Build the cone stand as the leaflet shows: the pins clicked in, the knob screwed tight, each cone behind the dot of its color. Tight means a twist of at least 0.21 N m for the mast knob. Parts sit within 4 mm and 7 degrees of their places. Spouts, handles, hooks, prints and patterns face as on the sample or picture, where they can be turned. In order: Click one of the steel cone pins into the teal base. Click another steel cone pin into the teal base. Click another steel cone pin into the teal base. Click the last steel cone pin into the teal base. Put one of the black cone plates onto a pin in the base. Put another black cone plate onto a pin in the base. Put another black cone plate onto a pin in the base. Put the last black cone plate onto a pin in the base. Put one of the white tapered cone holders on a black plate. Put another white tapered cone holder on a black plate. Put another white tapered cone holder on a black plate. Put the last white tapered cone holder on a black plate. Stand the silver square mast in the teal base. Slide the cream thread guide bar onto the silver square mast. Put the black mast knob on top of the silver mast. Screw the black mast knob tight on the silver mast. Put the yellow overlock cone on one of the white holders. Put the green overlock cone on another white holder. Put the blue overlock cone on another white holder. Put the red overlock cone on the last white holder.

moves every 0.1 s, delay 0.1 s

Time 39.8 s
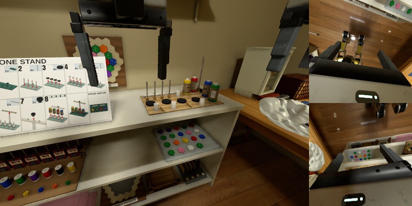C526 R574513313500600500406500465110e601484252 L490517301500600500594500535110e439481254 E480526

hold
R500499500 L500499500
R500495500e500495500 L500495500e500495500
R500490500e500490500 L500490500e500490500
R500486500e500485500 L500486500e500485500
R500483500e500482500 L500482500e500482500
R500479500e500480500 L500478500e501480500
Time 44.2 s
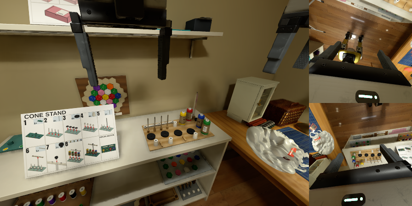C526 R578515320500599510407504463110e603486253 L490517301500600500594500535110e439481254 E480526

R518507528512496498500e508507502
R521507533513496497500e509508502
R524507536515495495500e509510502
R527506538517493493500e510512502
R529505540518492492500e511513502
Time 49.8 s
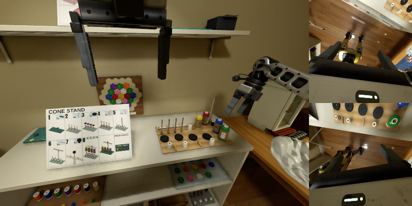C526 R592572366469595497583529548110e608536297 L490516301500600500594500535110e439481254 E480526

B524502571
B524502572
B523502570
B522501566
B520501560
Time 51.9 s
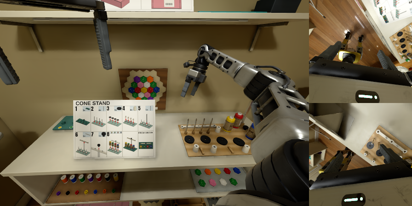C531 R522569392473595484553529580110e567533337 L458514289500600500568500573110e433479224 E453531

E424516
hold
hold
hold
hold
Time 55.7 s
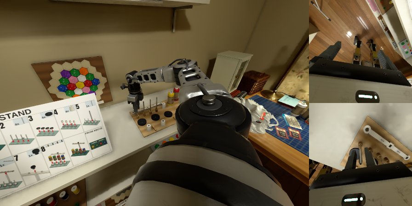C535 R473620391500600500527500596025e529543353 L417563223500600500541500591110e418497152 E434535

R500509500
R500505500
hold
hold
R500499500500500500475
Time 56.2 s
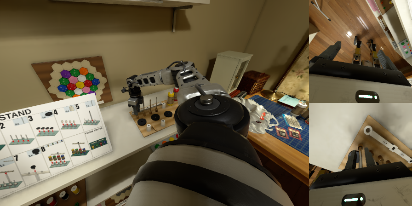C535 R473624391500600500527500596025e528544352 L417563223500600500541500591110e418497152 E434535

hold
hold
hold
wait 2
R500491500
R500480500
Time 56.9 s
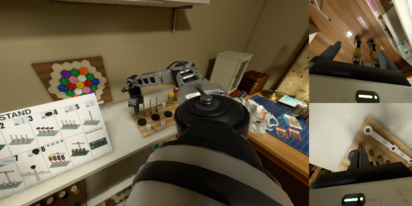C535 R473624391500600500526500596007e528544352 L417563223500600500541500591110e418497152 E434535

R502468500
R504458500
R509453500
R514453499
R518459499
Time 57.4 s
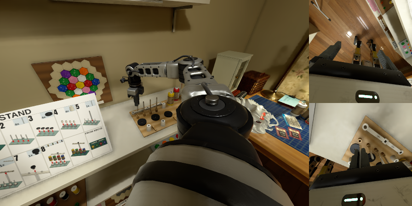C535 R476602391500600501527499596007e537538352 L417563223500600500541500591110e418497152 E434535

R519467499
R516477500
R511485500
R506493500
hold
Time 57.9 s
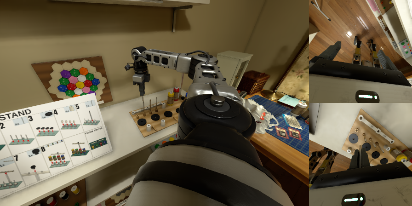C535 R484588391500600500526500596007e543536350 L417563223500600500541500591110e418497152 E434535

hold
hold
B501500502
B506500509
B512500519
R498500500 B518501530
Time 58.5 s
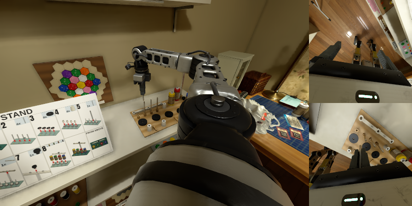C535 R484588391500600500526500596007e541536351 L417562223500600500541500591110e417497152 E434535

R497500500 L498500499 B524501540
B530501548
B535501556
B539502563
R499500499 B542503568
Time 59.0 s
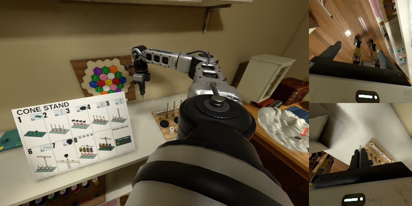C536 R484588391500600500526500596007e537536352 L417562223500600500541500591110e417497150 E434535

L500501499 B544503572
R499500499 B546503576
R499500500 B547504578
B548504578
B547503576
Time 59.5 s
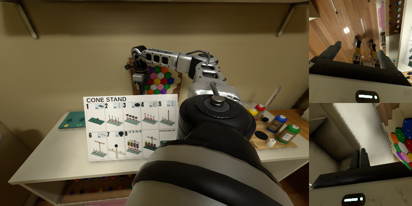C536 R483588391500600500526500596007e536536352 L417563223500600500541500591110e417497150 E434535

B545503574
B543503571
B540503566
B536502559
B532502552
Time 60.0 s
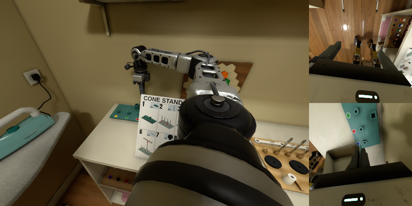C536 R484588391500600500526500596007e539536351 L417563223500600500541500591110e418497150 E434535

R502499500 B527501544
B521501535
R502500500 B515500525
L501499500 B509500515
R503500500 L501499501
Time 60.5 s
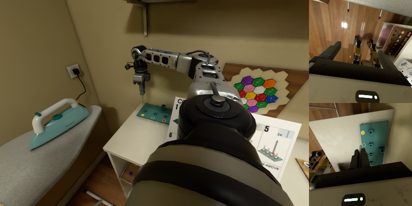C535 R484588391500600500526500596007e543536350 L417563223500600500541500591110e418497152 E434535

hold
R501499500
hold
hold
hold
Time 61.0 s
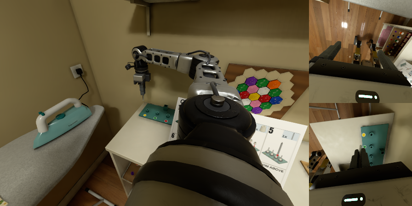C535 R484588391500600500526500596007e543536350 L417563223500600500541500591110e418497152 E434535

hold
R501505505
R502511511
R503519517500499500500
R504526522
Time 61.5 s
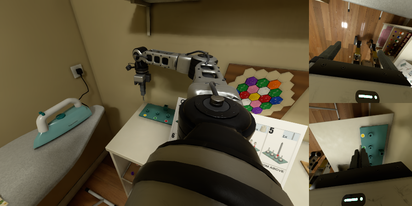C535 R485591395500600500526500596007e541537351 L417563223500600500541500591110e418497152 E434535

R505532524
R504535522500499501500
R503533515
R502529509
R501521504
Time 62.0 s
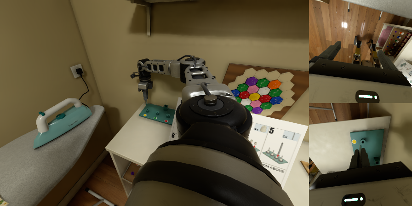C535 R487609405499600500525500597007e533541352 L417563223500600500541500591110e418497152 E434535

R501514501
R501507500
R500502500
hold
hold
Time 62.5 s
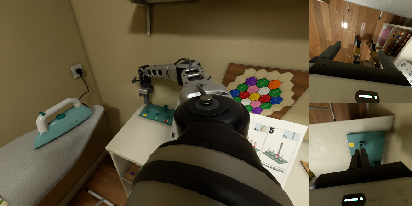C535 R487615406499600500525500597007e532542352 L417563223500600500541500591110e418497152 E434535

hold
R502503501
R503506501
R503508501
R501509501
R500509500
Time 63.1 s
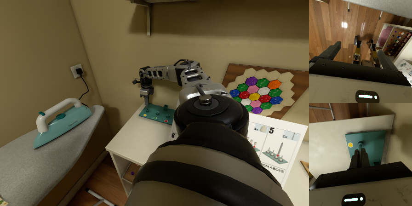C535 R488618406499600500525500597007e532543352 L417563223500600500541500591110e418497152 E434535

R500509500
R500509500
R499509500
R499509500
R499510500
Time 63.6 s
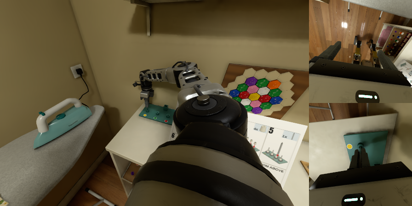C535 R488622407499600500525500597007e530544353 L417563223500600500541500591110e418497152 E434535

hold
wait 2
R499503500
R500501500500499500517
R500500500
R500500500500500500500
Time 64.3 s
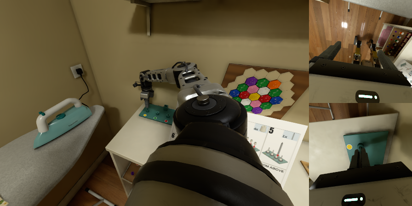C535 R488622406500600500525500597024e531544352 L417563223500600500541500591110e418497152 E434535

R500499500
R500498500
R499491500
R500480500
R500467500
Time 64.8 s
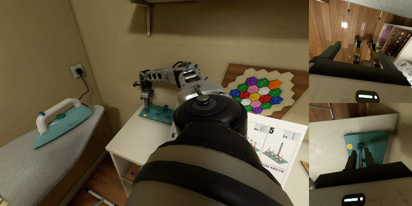C535 R488619406500600500525500597024e532543352 L417562223500600500541500591110e418497152 E434535

R501458500
R501456498
R504459496
R514470488500499500500
R524483480
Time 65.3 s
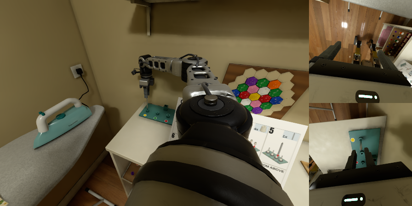C535 R490597405499600500524500597024e541538351 L417563223500600500541500591110e418497152 E434535

R529494475500499500500
R528500475499498500500
R522503481
R514503487
R507501494e508501497
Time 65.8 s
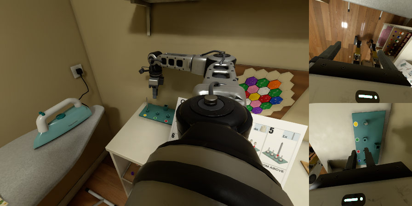C535 R503595393499600500522500598024e557534344 L417563223500600500541500591110e418497152 E434535

Re502503500
hold
hold
hold
B497500494
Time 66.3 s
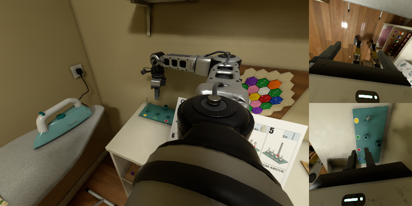C535 R504595392499600500522500598024e558535344 L417562223500600500541500591110e418497152 E434535

B492500485
B486500474
R502500499 B481501464
R502500499 B476501454
L500500501 B472501446
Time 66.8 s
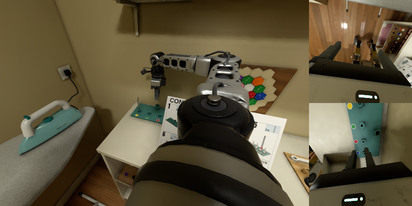C536 R505595392500600500522500598024e558535343 L417563223500600500541500591110e418497152 E434535

R501500500 B469502439
B466502433
R501500500 B463503428
B462503425
B461503423
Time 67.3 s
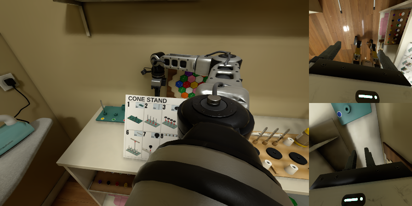C536 R505595392499600500522500598024e564535341 L417563224500600500541500591110e417497154 E434535

B461503423
B461503425
R500499499 B463502428
B466502432
L500500500 B469502438
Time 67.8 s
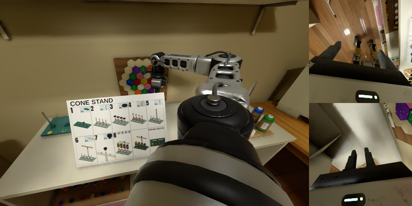C535 R505595392499600500522500598024e563535341 L417562224500600500541500591110e417497154 E434535

B472502445
B476501453
R499500500 B481500462
R498500501500500499500 B486500473
B491500483
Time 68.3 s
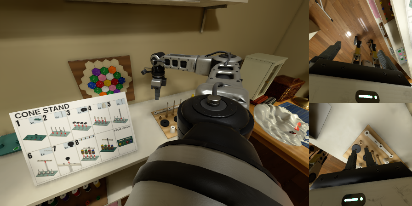C535 R505595392499600500522500598024e559535343 L417562224500600500541500591110e417497153 E434535

R498500499 L499501498
hold
L499500500
hold
hold
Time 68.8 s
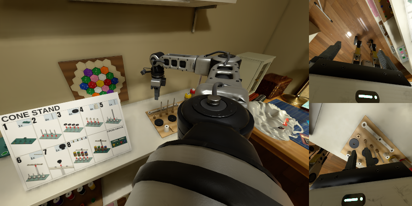C535 R504595392500600500522500598024e558535344 L417563223500600500541500591110e418497152 E434535

R500500500
hold
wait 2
R504504502
R508508505
R512511507500499500500
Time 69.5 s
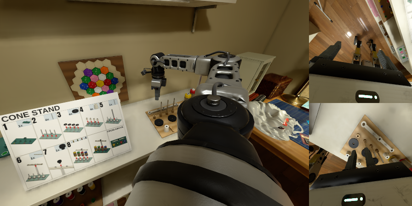C535 R506597393500600500522500598024e558535344 L417562223500600500541500591110e418497152 E434535

R514512508
R512511507500499500500
R509507505
R504503503
hold
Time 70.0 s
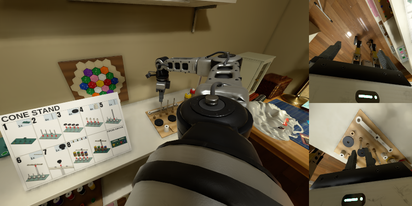C535 R511601396500600500521500598024e559535343 L417562223500600500541500591110e418497152 E434535

hold
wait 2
R500507499
R500516499
R500522500
R500525501
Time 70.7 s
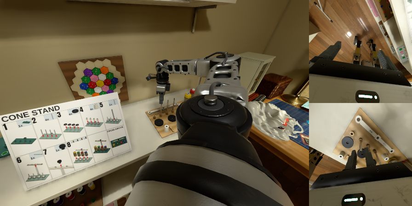C535 R511606396500600500521500598024e558535343 L417562223500600500541500591110e418497152 E434535

R500527500
R500527500
R500524500
R499519500
R500514500
